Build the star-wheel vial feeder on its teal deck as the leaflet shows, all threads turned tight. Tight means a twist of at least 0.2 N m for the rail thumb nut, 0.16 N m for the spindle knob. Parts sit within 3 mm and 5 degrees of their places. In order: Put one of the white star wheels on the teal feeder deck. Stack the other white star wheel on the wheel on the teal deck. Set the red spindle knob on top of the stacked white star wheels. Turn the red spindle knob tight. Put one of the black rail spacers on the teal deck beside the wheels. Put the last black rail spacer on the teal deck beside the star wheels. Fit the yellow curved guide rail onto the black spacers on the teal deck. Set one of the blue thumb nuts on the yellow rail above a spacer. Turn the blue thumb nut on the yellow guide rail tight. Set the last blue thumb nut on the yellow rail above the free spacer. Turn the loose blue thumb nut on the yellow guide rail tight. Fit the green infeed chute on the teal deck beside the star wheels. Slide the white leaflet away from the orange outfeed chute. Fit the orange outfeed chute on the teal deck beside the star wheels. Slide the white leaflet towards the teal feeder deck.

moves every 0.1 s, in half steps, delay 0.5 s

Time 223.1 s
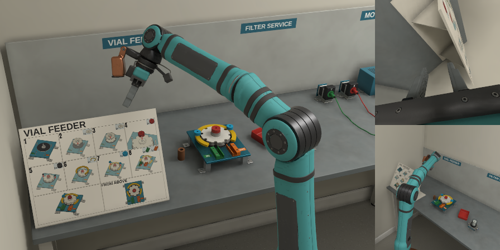C531 R454682578457581461508460409040

R485518481
hold
hold
hold
R501498498
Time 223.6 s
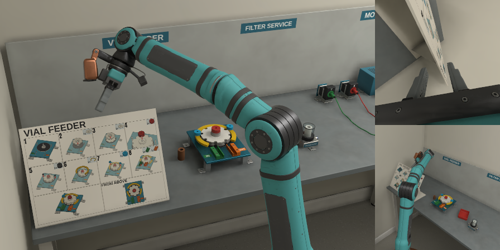C531 R437679561460572444528451417040

hold
R499502496
R496508488
R490518481
R484528473
R481532470
R483532470
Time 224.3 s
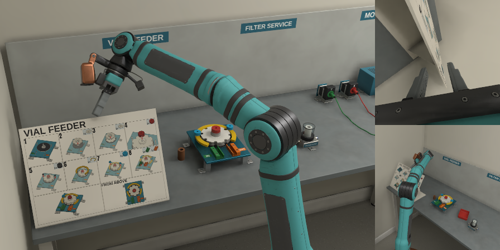C531 R436681560460571442529450419040

R487524476
hold
hold
hold
R501498498500500500460
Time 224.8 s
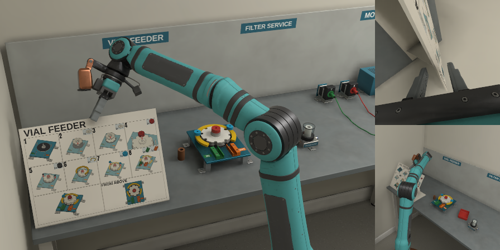C531 R433685557460571442529450419040

hold
hold
R503498499
hold
hold
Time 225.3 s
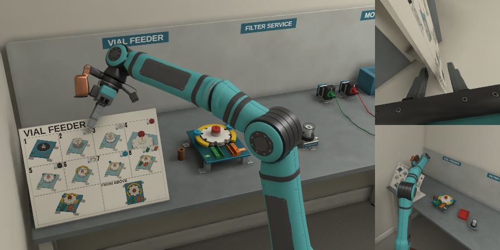C531 R432688554460571442529450419040

hold
hold
hold
hold
R503496499
hold
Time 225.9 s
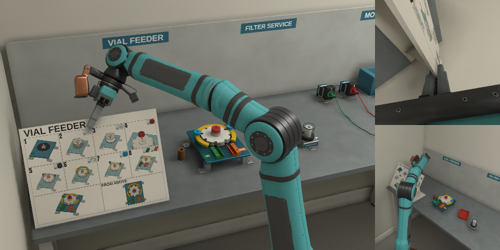C531 R432688554460571442530450419003

hold
R505488508
R507482522
R509480546
R512484568
R516488591
R519492605
R518494602
R517496595
R514500579
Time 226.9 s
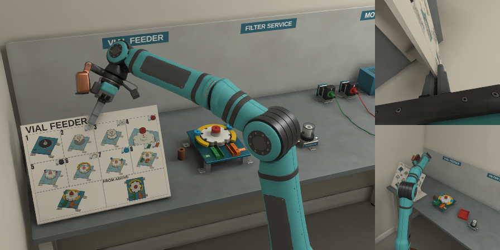C531 R432686558460571442529450419003

R513504564
R510508544
R507512528
hold
hold
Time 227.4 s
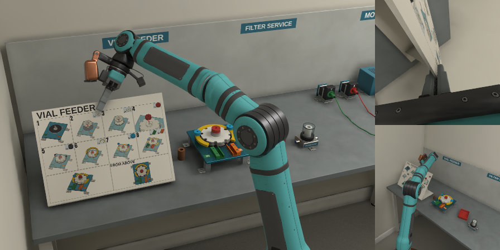C531 R435686577460571442529450419003

hold
hold
R501498498500500500540
R501498498500500500540
R501498498500500500539
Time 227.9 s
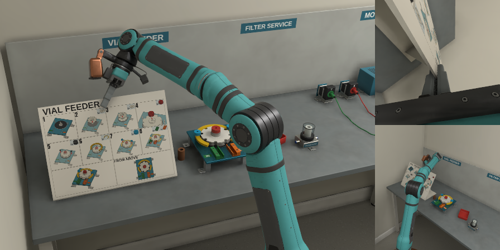C531 R437688585460571442529450419003

hold
hold
hold
hold
hold
hold
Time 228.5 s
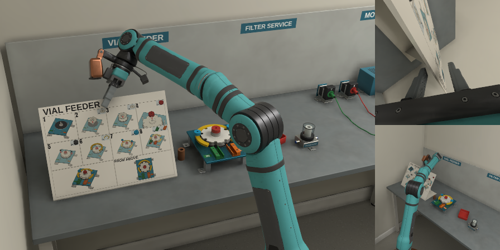C531 R437688585460571442529450419050

R501480498
R503466499
R513454500
R526458505503502499540
R554476515506504500540
R582496525511508498540
R615514536516514497527
R635524543520520496500
R649530548525524495500
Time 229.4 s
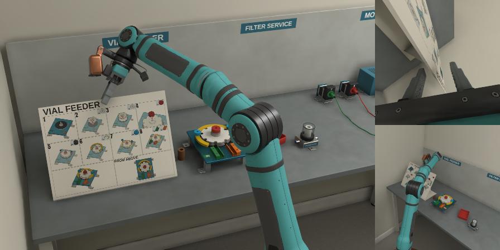C531 R437685585460571442529450419049

R655532548526526495500
R657534542530530495500
R661532534531532496500
R662532523531534496500
R664532511530536497500
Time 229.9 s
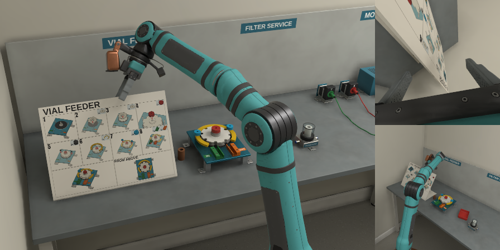C531 R453684591458575450523456414110

R662532501530536497500
R660532489530536498500
R659530479528536498500
R658530471524534499500
R653534466522530501500
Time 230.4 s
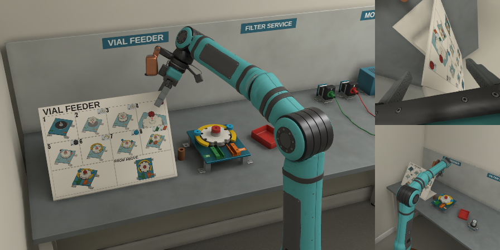C531 R484690599452583474504472404110

R642538465519526502500
R618544469515522501500
R593548476511518501500
R562546485506512500500
R539540491504508501500
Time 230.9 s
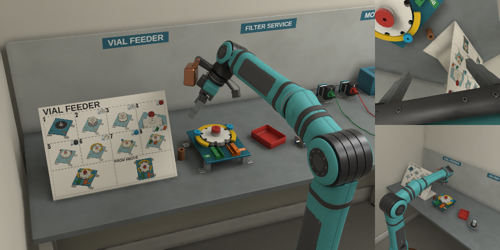C531 R515697598449586501480490402110

R520526495
hold
hold
hold
hold
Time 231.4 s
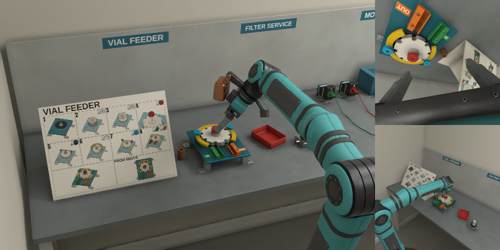C531 R537706593449584517466499406110

hold
hold
hold
hold
hold
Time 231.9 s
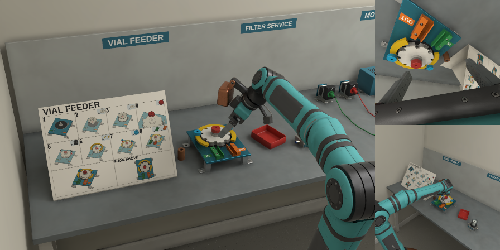C531 R540709592449584519465500406110

hold
hold
hold
hold
hold
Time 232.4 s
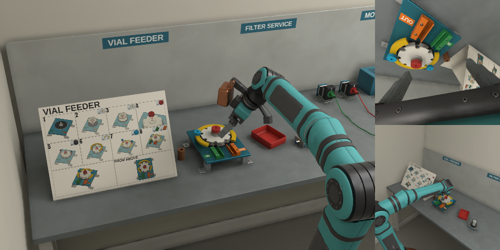C531 R540709592449584519465500406110

hold
hold
hold
hold
hold
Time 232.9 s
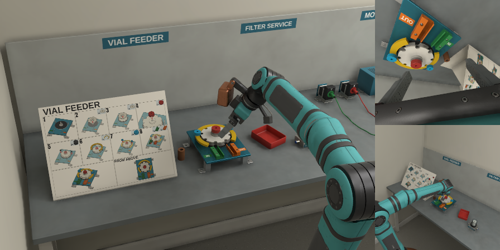C531 R540709592449584519465500406110

done
